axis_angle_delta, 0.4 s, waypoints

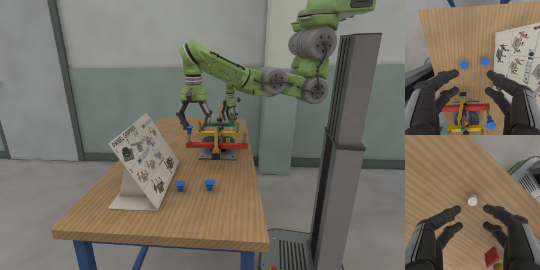R 489 -418 92, 1 0 -100, -74 67 0, 40, tips 18 -28 147, 18 28 146, -18 28 146, -18 -28 147. L 490 399 296, 0 -1 -100, 100 7 0, 51, tips 18 33 147, 18 -33 147, -18 -34 146, -18 34 147. Base. Camera 228 1260 572, 25 -91 -33, -97 -25 -2

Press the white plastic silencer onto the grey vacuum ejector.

right position: 0.0 0.0 -1.7; gripper: 4.0; thumb: 0.0 0.0 0.0; index: 0.0 0.0 0.0; middle: 0.0 0.0 0.0; ring: 0.0 0.0 0.0
left position: 0.0 0.0 0.0; gripper: 5.1; thumb: 0.0 0.0 0.0; index: 0.0 0.0 0.0; middle: 0.0 0.0 0.1; ring: 0.0 0.0 0.0
base: 0.0 0.0 0.0
